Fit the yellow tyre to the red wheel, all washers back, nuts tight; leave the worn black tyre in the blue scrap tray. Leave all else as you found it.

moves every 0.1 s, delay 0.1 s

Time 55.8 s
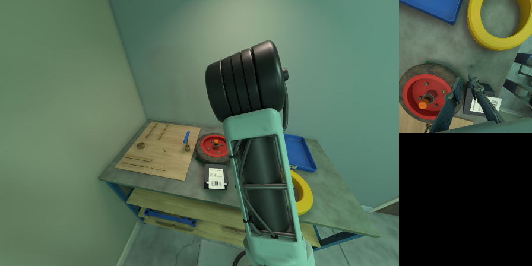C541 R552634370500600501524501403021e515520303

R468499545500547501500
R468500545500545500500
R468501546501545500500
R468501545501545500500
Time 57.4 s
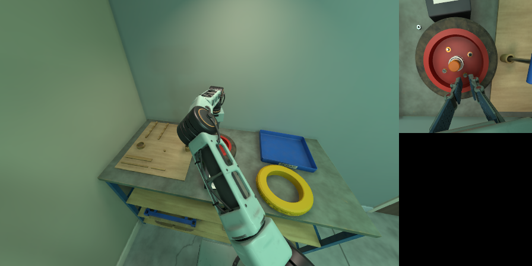C541 R522642412500600500400500494021e500559328

R501512501500461500500
R501517501500459500500
R501519501500466500500e501505503
R500517500500480500500
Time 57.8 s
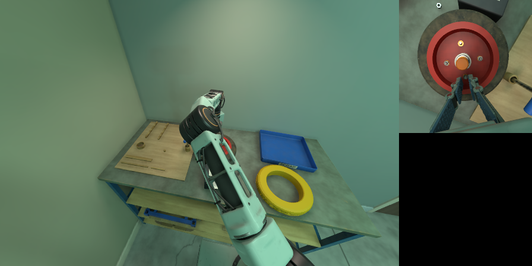C541 R522647412500600500415500448018e501558329

R500513500
R500507500
R500503500500500500482
hold
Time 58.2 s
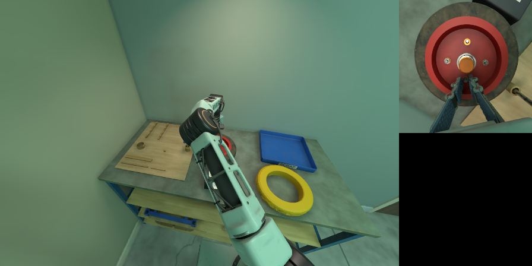C541 R522652412500600500421500438018e501561330

hold
hold
hold
hold
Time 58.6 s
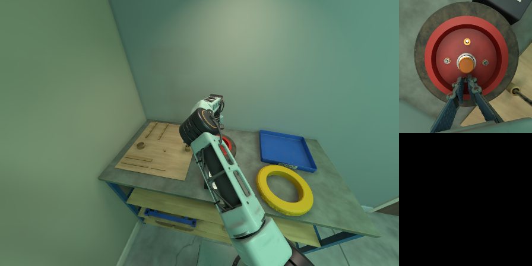C541 R522652412500600500422500438012e501561330

hold
hold
R500500500500478500500
R500500500500457499500
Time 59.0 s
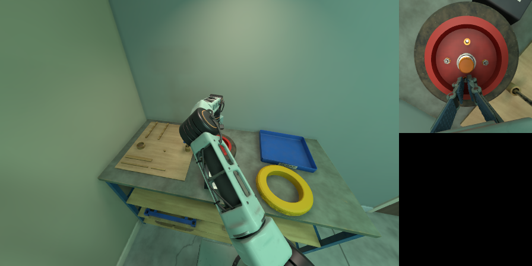C541 R522652412500600500423500436012e501561330

R500500500500448499500
R500500500500447500500e507493500
R500500500500448500500
R500500500500448500500
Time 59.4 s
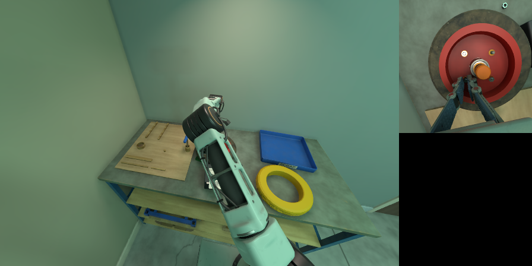C541 R522652412500600500490500401012e504558330

R500500500499448500500
R501500500499447500500
R500500501500448500500e509495501
R500500501500449500500
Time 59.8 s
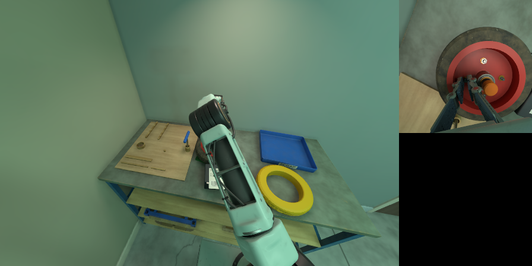C541 R522652412500600500563500422012e508554330

R500500501500448499500
R500500501500447499500
R500500501500448500500
R500500501500449500500
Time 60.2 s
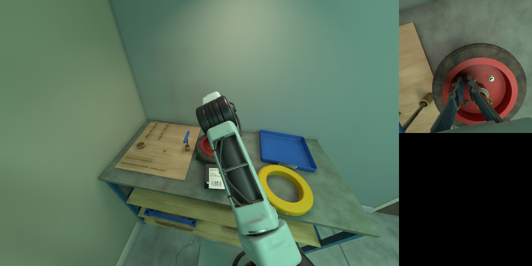C541 R522652412500600500599500489012e512551330

R500500501500448499500e508497502
R500500501500448499500
R500500501500448499500
R500500501500448500500
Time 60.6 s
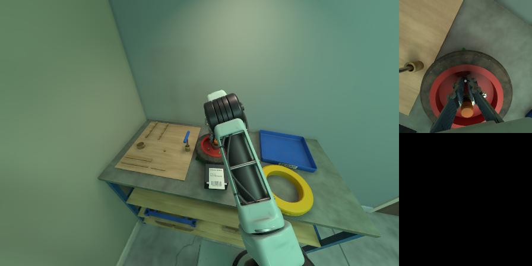C541 R523652412500600500579500562012e517549331

R500500501500448500500
R500500501500448500500
R499500500500448499500e509498501
R499500500500449499500
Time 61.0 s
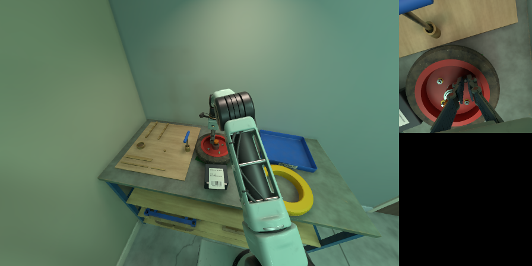C541 R522652412500600500513500599012e523548331

R499500500500448500500
R500500500500448500500
R500500500499448500500e510500502
R500500500499452500500
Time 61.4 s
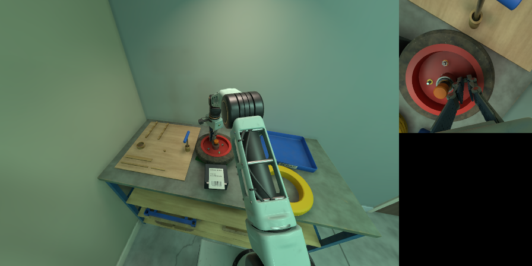C541 R522652412500600501439500579012e528547331

R499500500500470500500
R500500500500489500500
hold
hold
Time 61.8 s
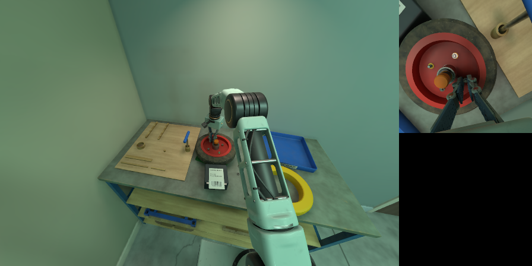C541 R522652412500600500415500552012e531547332

R500501500500501500510
R500501500500505500506
R500501500500524500500
R500500500500543500500
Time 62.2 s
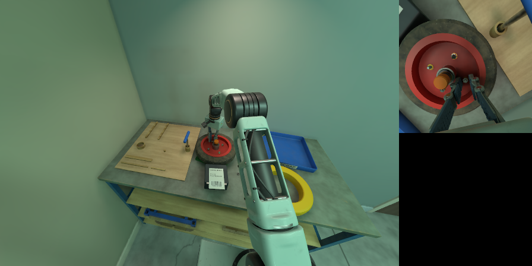C541 R523652412500600500419500559018e530547332

R500500500500552500500
R500500500500554500500
R500500500500554500500
R500500500500553500500e485503498
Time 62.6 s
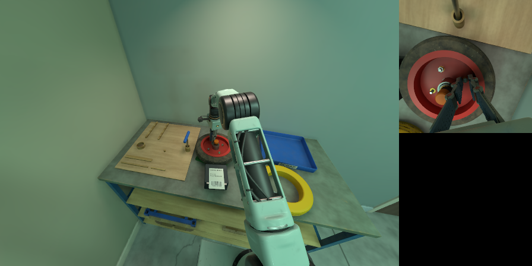C541 R522652412500600500483500599018e526548331

R500500500500553500500
R500500500501553500500
R500500500501553501500
R500500500500553501500
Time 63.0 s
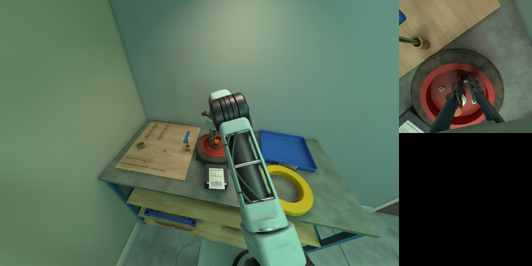C541 R523652412500600501558499581018e520549331

R500500500500554500500e486506499
R499500500500553500500
R500500499500554500500
R501500500500554501500
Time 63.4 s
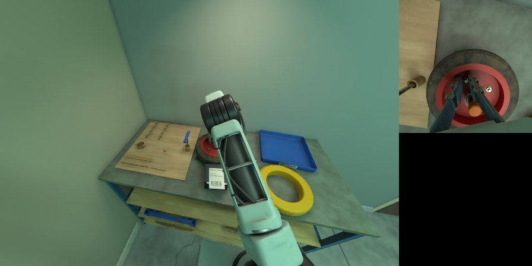C541 R522652412500600500599500514018e515550330

R500500501500553501500e487507499
R500500500500553500500
R499501500500553500500
R500500500501554500500
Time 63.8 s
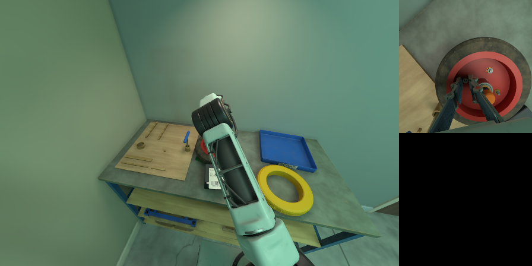C541 R522652412500600500579500439018e510553330

R500500500501553500500
R500500500500554500500
R500500500500554501500
R500500500500554501500e490509500
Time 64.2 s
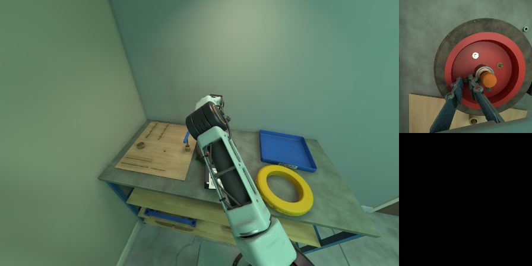C541 R523652412500600500510500401018e506556330

R500500500500553500500
R500501501500553500500
R500501500501554500500
R500500500501550500500
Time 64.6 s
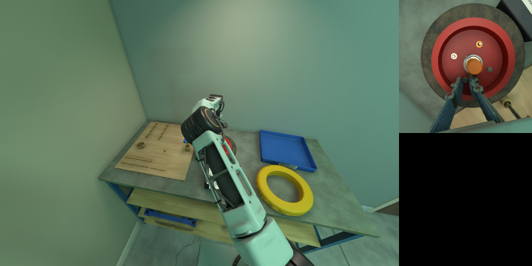C541 R523652412500600500436500423018e502560330

R500499500500531500500
R500500500500511500500
R500500500500502500500
hold
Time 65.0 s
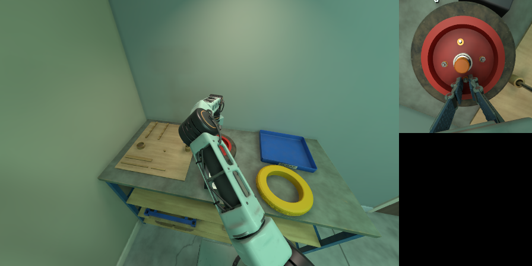C541 R522652412500600500412500453018e501561330

hold
R501501500500499500496
R500500500500494500482e499502500
R500500500500476500500
R500500500500457500500
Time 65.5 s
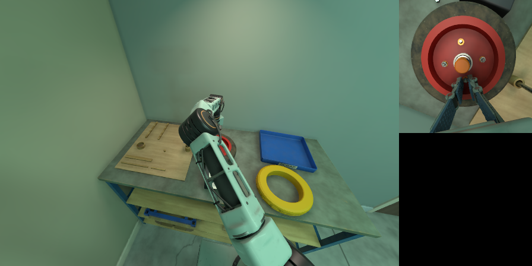C541 R522652412500600500414500450013e500561330

R500500500500448500500
R500500500500446499500e507493501
R500500500500446499500
R501500500499447500500
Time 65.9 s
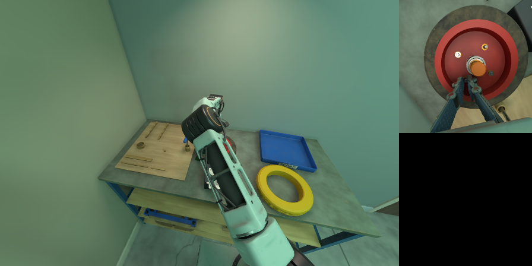C541 R522652412500600501467501406012e503558330

R501500501499446500500
R501500501500447500500e508495502
R500500501500447499500
R500500501500446499500
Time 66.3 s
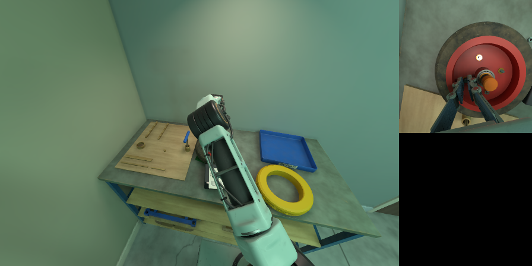C541 R522652412500600500545500411012e507555330

R500500501500447500500
R500500501500447500500
R500500501500447499500
R500500501500446499500e509496501
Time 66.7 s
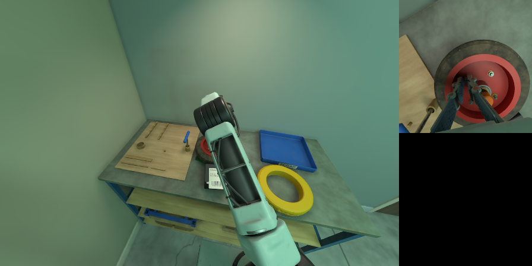C541 R522652412500600501595500470012e512552330

R500500501500446499500
R500500501500446499500
R500500501500447499500
R500500501500447499500
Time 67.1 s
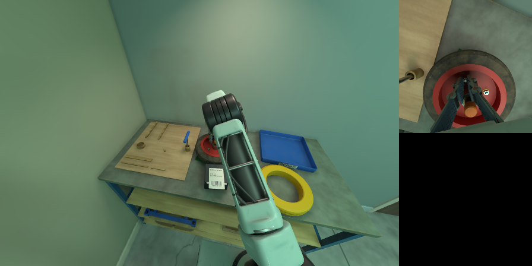C541 R522652412500600500587500549012e517549331

R500500501500447499500e510498502
R500500501500446500500
R500500501500447499500
R500500501500447499500
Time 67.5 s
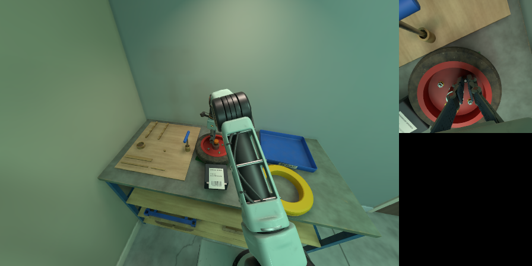C541 R523652412500600500526500597012e522548331

R500500500500447500500
R500500500500446500500e509498501
R500500500499446499500
R500500500499451499500
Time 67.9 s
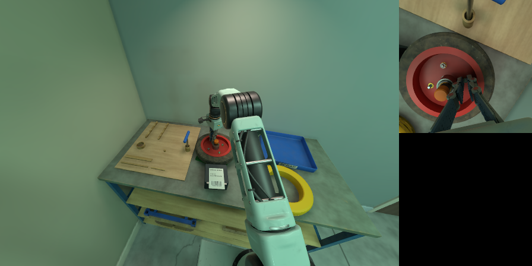C541 R522652412500600501448499586012e527547331

R500500500500469500500
R500500500500489500500
R500500500500498500500
hold
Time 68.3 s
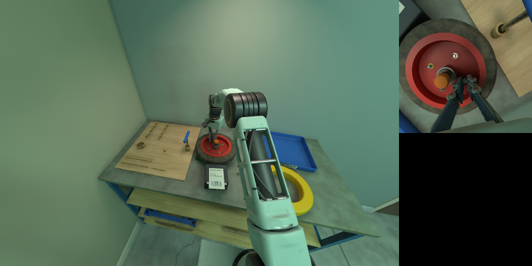C541 R523652412500600500415500553012e530547332

R500500500500500500510
R500500500500501500507
R500500500500505500500
R500500500500524500500
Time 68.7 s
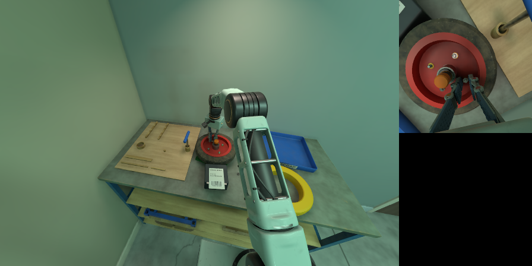C541 R523652412500600501415500553020e530547332

R500500500500543500500
R500500500500552500500
R500500500500554501500
R500500500500554501500
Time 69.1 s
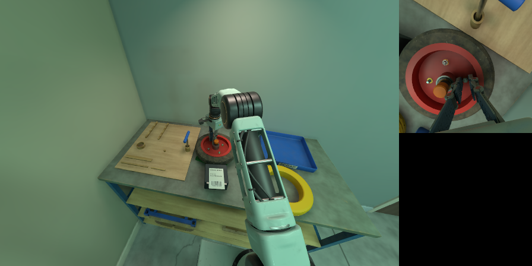C541 R523652412500600500454500589019e527547331

R500501499500553500500e485503499
R500501500500553500500
R499500500500554500500
R500500500500553500500
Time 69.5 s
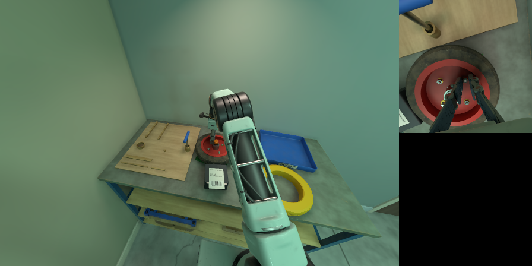C541 R523652412500600500532500595019e522548331

R500500500500553500500
R500500500501553500500e486504499
R500500500501553501500
R500500500500554501500
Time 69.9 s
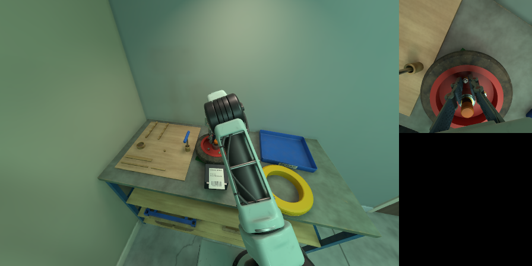C541 R522652412500600500590500543019e516550330

R501500500500554500500
R499500500500554500500e486507499
R499500500500554500500
R500501500500553500500
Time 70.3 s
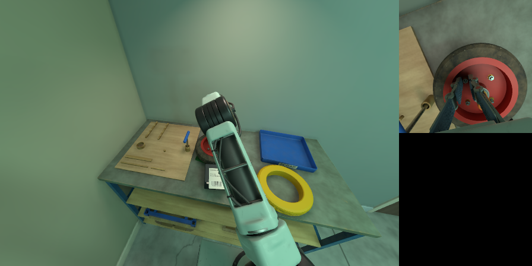C541 R522652412500600500593500464019e511552330

R501500501501554501500
R500500500501554501500
R500500500500554500500e488509499
R500500500500553500500
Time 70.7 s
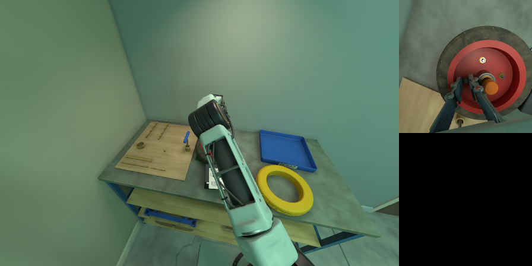C541 R522652412500600501540501408019e507555330

R500500500500554500500
R500500500500554501500
R500500500500554501500
R500501500500553500500e490510499
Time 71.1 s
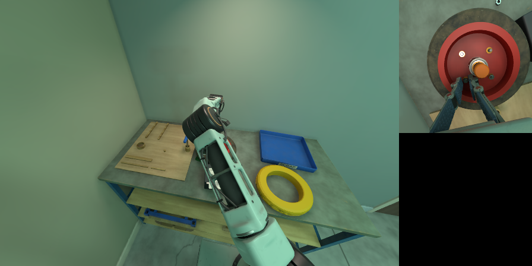C541 R522652412500600500461500408019e503558330

R500500500501550500500
R499500500500531500500
R500500500500512500500
hold
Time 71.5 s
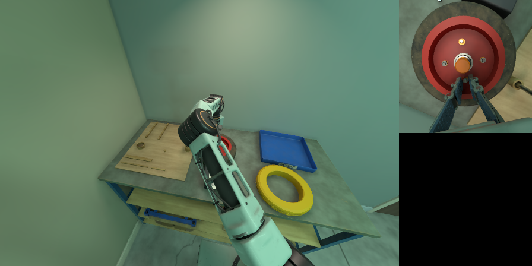C541 R522652412500600500413500451019e500561330

hold
R500500500500498500495
R500500500500494500481
R500500500500476500500
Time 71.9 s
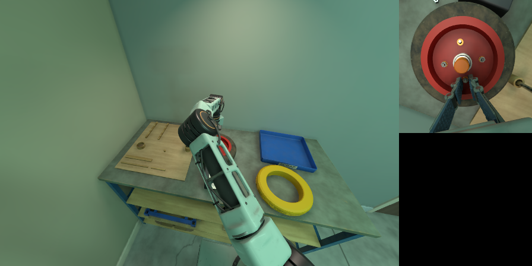C541 R522652412500600500412500452017e500562330

R500499500500457500500
R500499500500448499500e506493500
R500499500500447499500
R500499500500446500500
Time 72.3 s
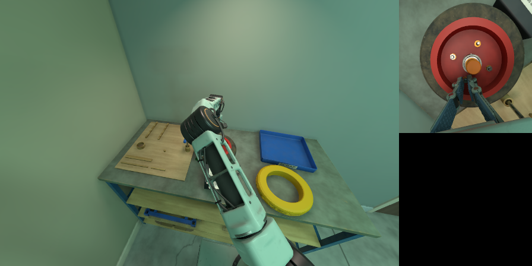C541 R522652412500600500449500414012e502559330

R501499500499446500500
R501499500499446500500e508495501
R501499500500446500500
R500499501500446499500
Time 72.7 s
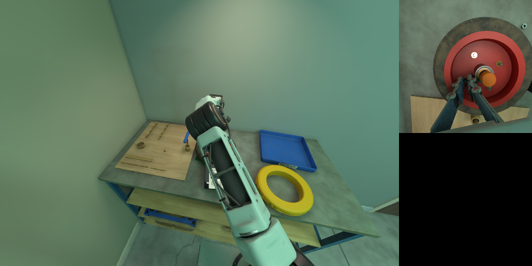C541 R522652412500600500526500403012e506556330

R500499501500447499500
R500499501500447499500
R501499501500446500500
R501499501500446500500e509496501
